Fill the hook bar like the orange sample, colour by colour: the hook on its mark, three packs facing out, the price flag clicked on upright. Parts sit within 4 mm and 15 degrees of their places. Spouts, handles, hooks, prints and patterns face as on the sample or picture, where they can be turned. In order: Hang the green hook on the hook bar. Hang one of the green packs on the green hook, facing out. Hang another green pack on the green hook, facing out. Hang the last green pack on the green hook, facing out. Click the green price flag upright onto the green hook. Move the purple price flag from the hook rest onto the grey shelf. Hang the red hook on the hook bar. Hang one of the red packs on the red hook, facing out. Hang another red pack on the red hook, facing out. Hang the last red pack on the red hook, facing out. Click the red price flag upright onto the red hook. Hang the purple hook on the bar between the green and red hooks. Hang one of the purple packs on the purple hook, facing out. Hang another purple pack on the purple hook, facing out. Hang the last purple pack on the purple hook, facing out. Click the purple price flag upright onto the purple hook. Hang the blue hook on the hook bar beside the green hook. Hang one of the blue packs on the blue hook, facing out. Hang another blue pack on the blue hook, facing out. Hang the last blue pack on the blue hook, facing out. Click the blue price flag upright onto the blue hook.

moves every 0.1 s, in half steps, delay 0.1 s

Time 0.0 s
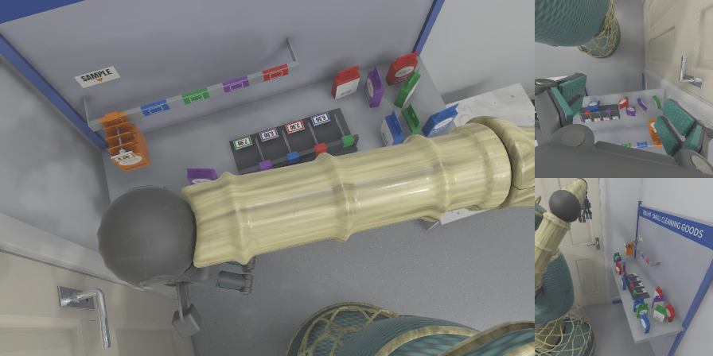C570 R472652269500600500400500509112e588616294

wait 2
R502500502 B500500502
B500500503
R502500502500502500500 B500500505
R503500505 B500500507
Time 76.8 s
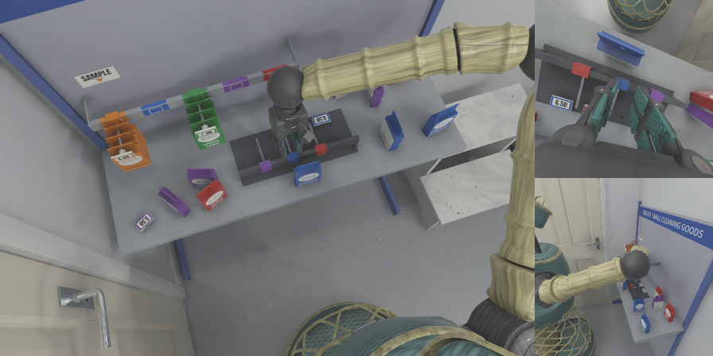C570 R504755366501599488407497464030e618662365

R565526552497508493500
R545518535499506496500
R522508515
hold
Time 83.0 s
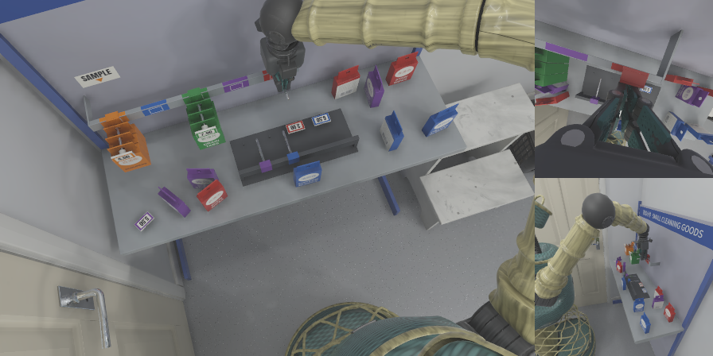C570 R497714387496599512595500531004e602618330

R496508501502500500500
R498510502
R498508502
R497504504
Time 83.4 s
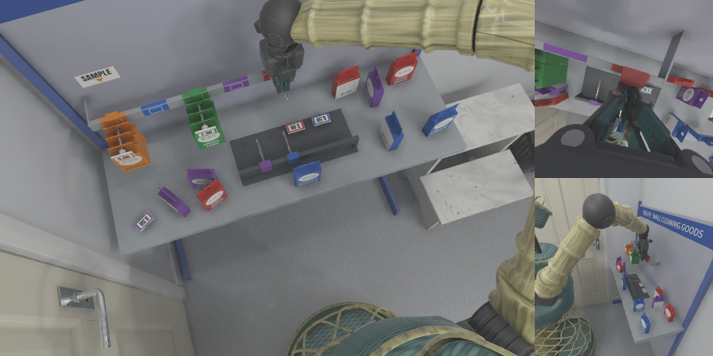C570 R497716387496599512595500531004e602618330

R497500506
R499500506
R499500506
R500500500
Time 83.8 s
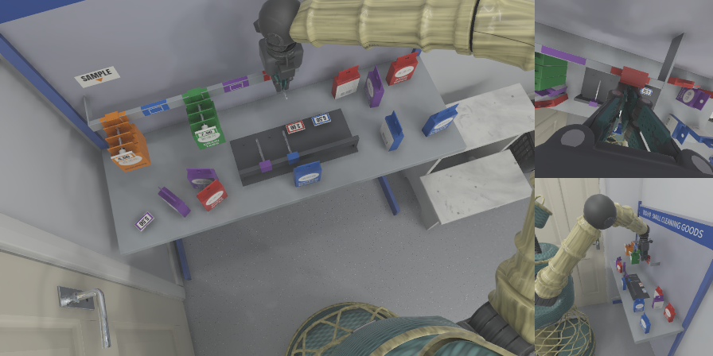C570 R496716388496599512595500531004e601618331

hold
hold
hold
hold
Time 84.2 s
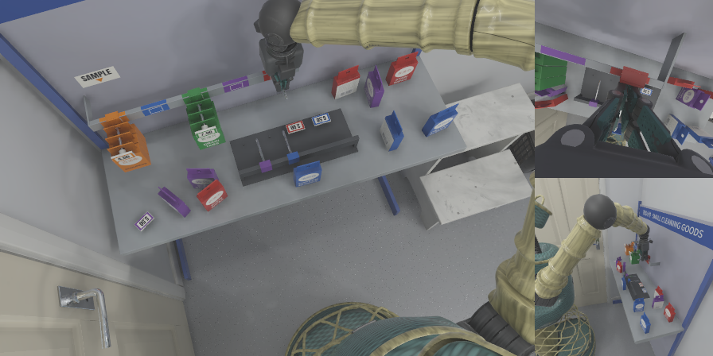C570 R496716388496599512595500531004e601618331

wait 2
R498502500
R498506500500502500500
R498510500
R498512500
R500512500
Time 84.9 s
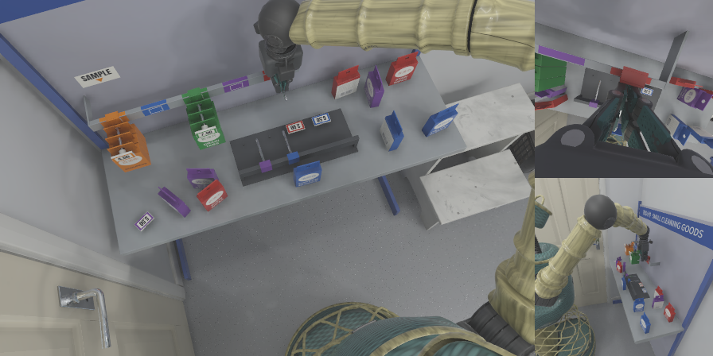C570 R496718388496599512595500530004e601619331

R500512500
R500512500
R500512500
R500510500
